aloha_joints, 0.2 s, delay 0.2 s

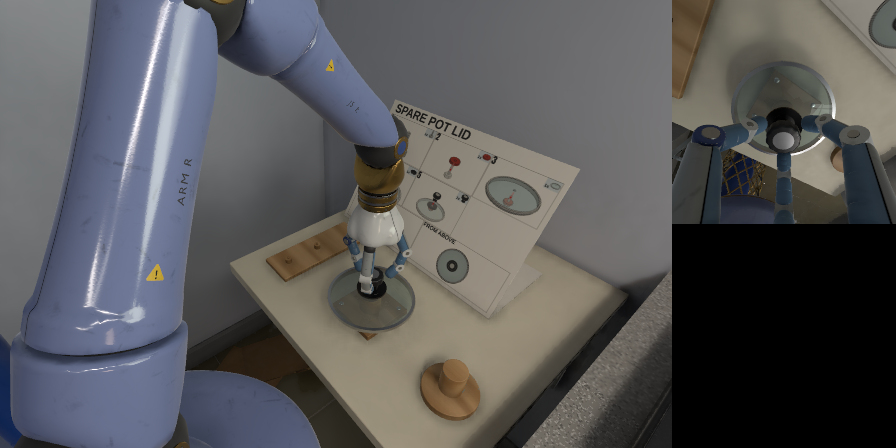R joints -56 30 -24 108 16 45 93, 414 261 915, 0 -1 -100, 34 -94 1, 45, tips 0 -30 146, 27 16 147, -27 15 147. Torso joints 537. Base. Camera 167 -171 1398, 30 74 -60, 92 -38 0
[-0.979, 0.532, -0.424, 1.887, 0.282, 0.788, 1.625, 0.32, 0.000, -0.030, 0.146, 0.027, 0.016, 0.147, -0.027, 0.015, 0.147, 0.537, 0.000, 0.000, 0.000]

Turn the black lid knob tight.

[-0.783, 0.503, -0.183, 1.880, 0.120, 0.779, 0.797, 0.34, 0.000, -0.031, 0.147, 0.027, 0.016, 0.147, -0.028, 0.016, 0.147, 0.537, 0.000, 0.000, 0.000]
